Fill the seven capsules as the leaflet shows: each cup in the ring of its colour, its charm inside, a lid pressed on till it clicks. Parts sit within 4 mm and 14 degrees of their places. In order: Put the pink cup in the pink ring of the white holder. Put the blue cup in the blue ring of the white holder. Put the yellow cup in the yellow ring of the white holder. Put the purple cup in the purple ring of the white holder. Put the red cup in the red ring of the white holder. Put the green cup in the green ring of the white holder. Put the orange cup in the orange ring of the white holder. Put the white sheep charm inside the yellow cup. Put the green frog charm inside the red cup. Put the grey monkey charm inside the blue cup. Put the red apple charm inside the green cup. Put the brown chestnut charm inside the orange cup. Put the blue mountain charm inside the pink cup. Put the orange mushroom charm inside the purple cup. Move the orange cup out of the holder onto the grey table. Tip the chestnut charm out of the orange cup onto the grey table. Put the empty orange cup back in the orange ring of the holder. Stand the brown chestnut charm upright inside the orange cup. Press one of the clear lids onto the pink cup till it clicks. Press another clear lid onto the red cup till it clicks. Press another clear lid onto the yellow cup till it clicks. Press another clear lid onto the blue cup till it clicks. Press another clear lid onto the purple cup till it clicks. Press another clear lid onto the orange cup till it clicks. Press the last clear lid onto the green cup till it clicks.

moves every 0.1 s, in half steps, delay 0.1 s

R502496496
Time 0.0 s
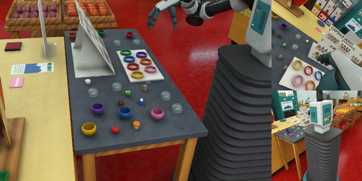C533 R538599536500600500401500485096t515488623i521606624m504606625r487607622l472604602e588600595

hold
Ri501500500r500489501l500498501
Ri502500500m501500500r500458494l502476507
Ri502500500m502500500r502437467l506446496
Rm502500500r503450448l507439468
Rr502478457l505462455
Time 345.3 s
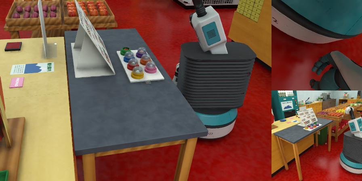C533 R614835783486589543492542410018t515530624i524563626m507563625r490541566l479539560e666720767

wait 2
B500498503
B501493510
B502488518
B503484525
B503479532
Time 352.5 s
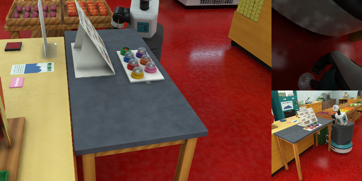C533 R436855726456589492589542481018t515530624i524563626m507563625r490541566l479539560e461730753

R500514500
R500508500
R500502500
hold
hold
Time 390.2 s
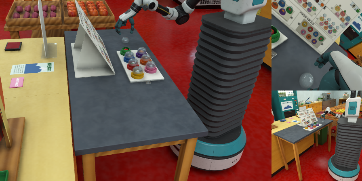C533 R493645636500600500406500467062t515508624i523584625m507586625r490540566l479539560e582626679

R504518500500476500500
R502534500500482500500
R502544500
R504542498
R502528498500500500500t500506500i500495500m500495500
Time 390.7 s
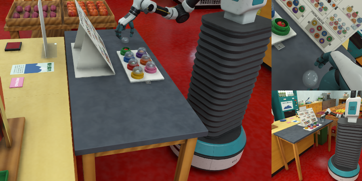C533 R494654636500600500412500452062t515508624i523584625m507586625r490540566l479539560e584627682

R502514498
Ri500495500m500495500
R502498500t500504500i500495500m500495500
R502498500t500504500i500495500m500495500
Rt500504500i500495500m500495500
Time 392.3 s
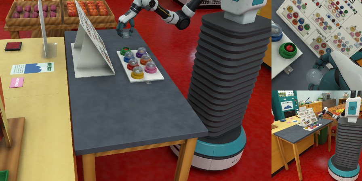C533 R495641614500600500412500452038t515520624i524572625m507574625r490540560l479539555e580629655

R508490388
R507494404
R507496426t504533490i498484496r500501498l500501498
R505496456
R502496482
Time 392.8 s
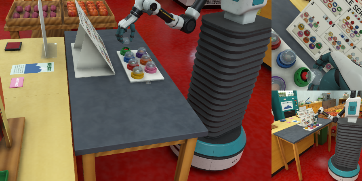C533 R496639587501600500412501452038t515520624i524572625m507574625r490541557l478541552e583624626

Rr499502499l500501500
R504498500
hold
R504500498
R504516498
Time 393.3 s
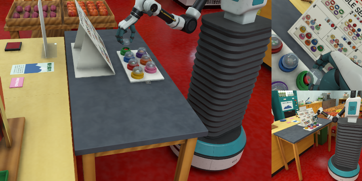C533 R496639586500600500412500452038t515520624i524572625m507574625r489543556l478542551e583624626

R504536498
R504538498
R502524498498500502500
R504512500
R504508500
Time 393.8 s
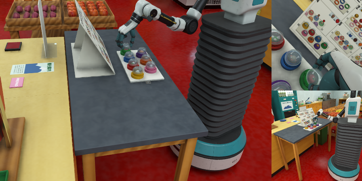C533 R496647586500600499412500452040t515519624i524573625m507574625r489543556l478542551e586626627

R502508500
R502514498
R502518500
R504524500
R504524500
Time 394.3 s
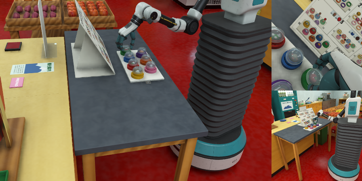C533 R496649586499600499412498452042t515517625i524573625m506575625r489543556l478542551e586626628

R504520500
R502508500
R502494500
R502482500
R504474500
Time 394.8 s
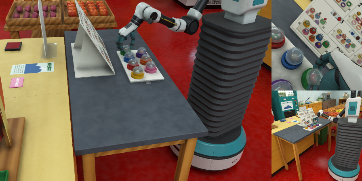C533 R496649586500600499412499452042t516517625i525573625m506575625r489543556l478542551e586626627

R504476500
hold
hold
hold
R502502498
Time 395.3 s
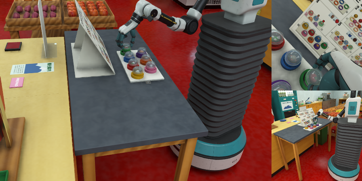C533 R496646586500600499412499452042t516517625i525573625m506575625r489543556l478542551e586626627

R502506498
R502510498
R502508500
R502506500
Rt502528493i498487497m500487496
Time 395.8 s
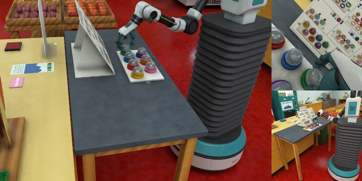C533 R496648586500600499412499452042t516517625i525573625m506575625r489543556l478542551e586626627

R502500500t501510499i499496499m500495499
Rt500499500i500501500m500501500
Rt500497500i500503500m500503500
Rt500496500i500505500m500505500
Rt500493500i500509500m500509500r500498504l501498503
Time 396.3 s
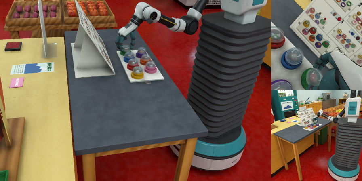C533 R496649586500600499412499452048t516514625i525576626m506578626r489543556l478542551e586626628

Rt500495500i499506500m500505500r500499503l500499503
Rt500499500m500501500r500498506l500499504
R502486498r500500504
R502468498r500500504
R506442498t500488500i500512500m500513500r500500502l501498503
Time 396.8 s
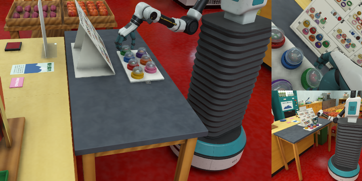C533 R496648586500600499412499452057t516510625i524583626m506582626r490541562l478540556e586626627

R510420500t499486500i500514500m500514500r500500502l501498503
R522410504r500500502l501499503
R538410509t500496499
R556426513r500499501
R566442515
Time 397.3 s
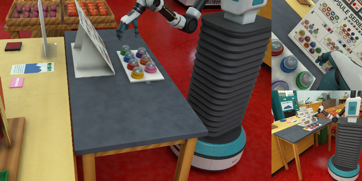C533 R501628587499600499412499452084t515497625i524596626m507596626r490541565l479539559e585623623

R562466515
R550482513
R532494508502500498500
R516498502
R506498500
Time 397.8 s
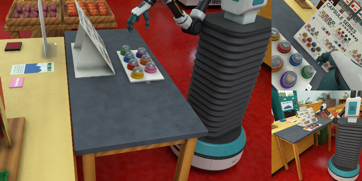C533 R513622590500600499412499452084t515497624i524597626m507596626r490540566l479539559e591625620

hold
hold
hold
hold
hold
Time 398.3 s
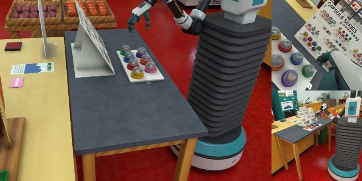C533 R513623590500600500412500452084t515497624i524597626m507596626r490540566l479539559e591625620

hold
hold
hold
hold
hold
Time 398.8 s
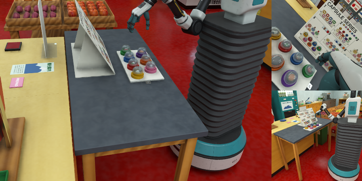C533 R513623590500600500412500452084t515497624i524597626m507596626r490540566l479539559e591625620

done
